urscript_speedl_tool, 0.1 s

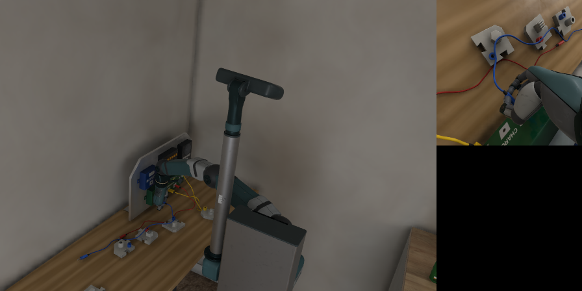R -150 1150 1720, 16 76 63, -37 64 -67, 1, tips 19 35 106, 20 56 107, 6 45 62. Base. Camera 2020, 5 42 91, 99 -11 0

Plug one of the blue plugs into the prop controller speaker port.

speedl(in_tool([-0.029, -0.003, 0.010, 0.02, -0.04, -0.07]), a=5)
rq_move(255)
set_thumb([0.000, 0.000, 0.000])
set_index([0.000, 0.000, 0.000])
set_middle([0.000, 0.000, 0.000])
set_base([0.000, 0.000, 0.00])
